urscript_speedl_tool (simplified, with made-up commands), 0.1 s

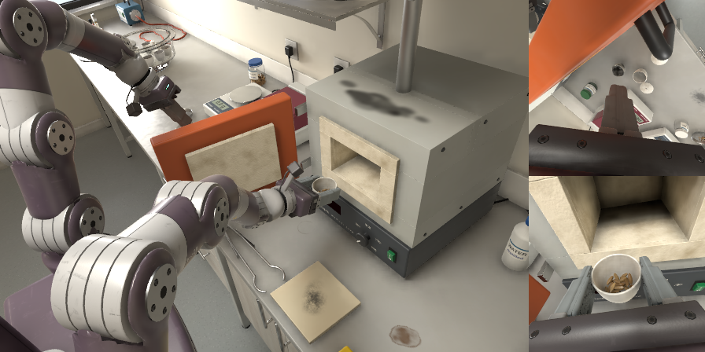R 60 627 674, 74 34 58, 62 -2 -79, 59. L -269 472 805, 41 90 11, -85 34 41, 0. Camera 848, -9 64 76, 99 14 0

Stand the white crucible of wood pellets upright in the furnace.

right: speedl(in_tool([0.088, 0.067, -0.026, -0.18, 0.02, 0.05]), a=5)
right: rq_move(121)
left: speedl(in_tool([0.000, 0.000, 0.000, 0.00, 0.00, 0.00]), a=5)
left: rq_move(255)
